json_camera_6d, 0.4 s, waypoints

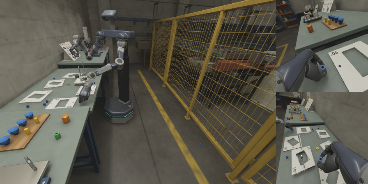R -736 -432 1319, 33 91 26, -52 40 -75, 5, tips 16 31 125, 16 58 126, 7 44 66, -10 42 58, -21 41 53. L -495 77 946, -45 81 37, -17 -49 85, 5, tips 15 -31 124, 16 -58 125, 7 -44 69, -9 -41 61, -20 -39 55. Base. Camera 1380, 4 -87 -49
{"right": {"position": [-0.736, -0.432, 1.319], "rotation": [0.787, -0.110, -0.607, -0.524, 0.401, -0.751], "gripper": 0.005, "thumb": [0.016, 0.031, 0.125], "index": [0.016, 0.058, 0.126], "middle": [0.007, 0.044, 0.066], "ring": [-0.010, 0.042, 0.058], "little": [-0.021, 0.041, 0.053]}, "left": {"position": [-0.495, 0.077, 0.946], "rotation": [-0.877, -0.317, -0.360, -0.175, -0.489, 0.855], "gripper": 0.005, "thumb": [0.015, -0.031, 0.124], "index": [0.016, -0.058, 0.125], "middle": [0.007, -0.044, 0.069], "ring": [-0.009, -0.041, 0.061], "little": [-0.020, -0.039, 0.055]}, "base": [0.000, 0.000, 0.000]}

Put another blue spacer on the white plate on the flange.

{"right": {"position": [-0.669, -0.399, 1.284], "rotation": [0.864, -0.184, -0.468, -0.348, 0.452, -0.821], "gripper": 0.000, "thumb": [0.016, 0.037, 0.122], "index": [0.017, 0.052, 0.124], "middle": [0.007, 0.044, 0.066], "ring": [-0.010, 0.043, 0.058], "little": [-0.022, 0.041, 0.054]}, "left": {"position": [-0.509, 0.011, 0.955], "rotation": [-0.890, -0.399, -0.220, 0.009, -0.497, 0.867], "gripper": 0.000, "thumb": [0.016, -0.038, 0.122], "index": [0.017, -0.050, 0.124], "middle": [0.007, -0.044, 0.066], "ring": [-0.010, -0.041, 0.058], "little": [-0.021, -0.040, 0.053]}, "base": [0.000, 0.000, 0.000]}
